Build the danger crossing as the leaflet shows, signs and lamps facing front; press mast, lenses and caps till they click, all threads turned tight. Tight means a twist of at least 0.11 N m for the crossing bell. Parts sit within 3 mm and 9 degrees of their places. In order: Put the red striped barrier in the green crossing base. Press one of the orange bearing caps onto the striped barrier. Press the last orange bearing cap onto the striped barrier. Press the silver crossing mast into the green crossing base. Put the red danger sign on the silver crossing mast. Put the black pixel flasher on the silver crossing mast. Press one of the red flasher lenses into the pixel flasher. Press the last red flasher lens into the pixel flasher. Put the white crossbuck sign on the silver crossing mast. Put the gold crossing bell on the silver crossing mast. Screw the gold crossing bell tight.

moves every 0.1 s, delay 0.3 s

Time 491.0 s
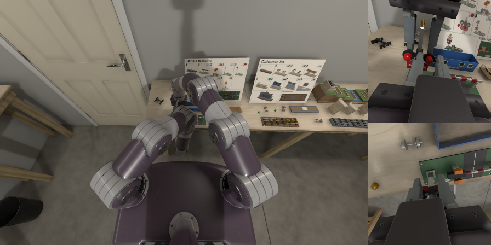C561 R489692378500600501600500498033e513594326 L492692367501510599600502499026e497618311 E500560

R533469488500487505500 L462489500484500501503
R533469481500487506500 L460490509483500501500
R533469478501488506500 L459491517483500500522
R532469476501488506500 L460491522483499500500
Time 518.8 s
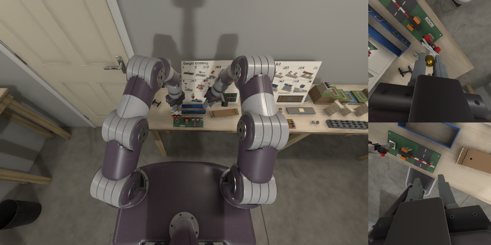C561 R530676371476597500583521552033e545571322 L483679368500600499410500456018e470572322 E500560

L500501499500513499500
hold
hold
L501501499500500500510
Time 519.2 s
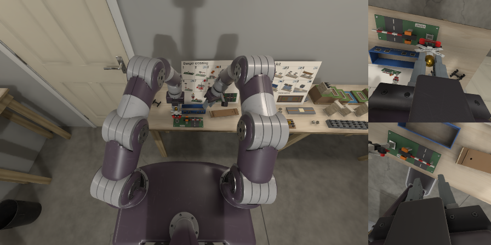C561 R530676371476597500583521552033e545571322 L483679368500600499400500504018e470572322 E500560

L500501499500500500508
L500500499
hold
L500498498500496500500
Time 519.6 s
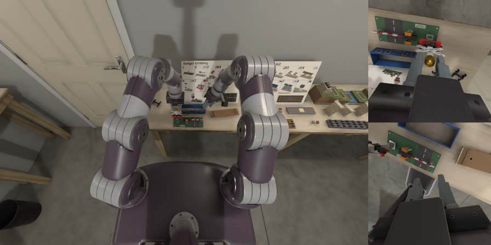C561 R530676371476597500583521552033e544571322 L483680368500600499400500505026e471573322 E500560

L500499498500477500500
L500499499500457500500
L499499500500446500500
L499499500501445500500
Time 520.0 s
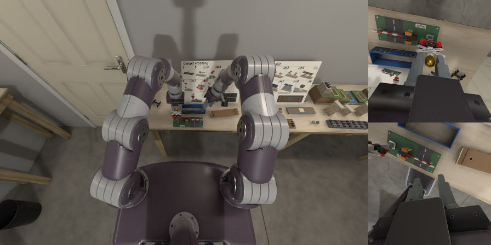C561 R530676371476597500583521552033e544571322 L483679368500600499400500491026e471572321 E500560

L500499499501446501500
L500498498500445501500
L500498499500445500500
L499499499500445500500
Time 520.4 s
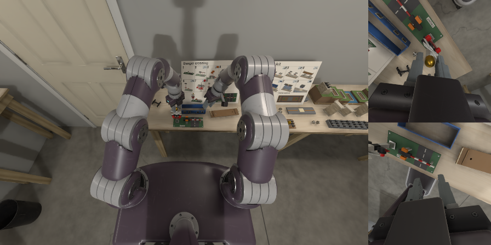C561 R530676371476597500583521552033e545571322 L483679368501600500438500421026e470572321 E500560

L499500499500444500500
L499499499500444500500
L500499499500445500500
L500499499500446501500
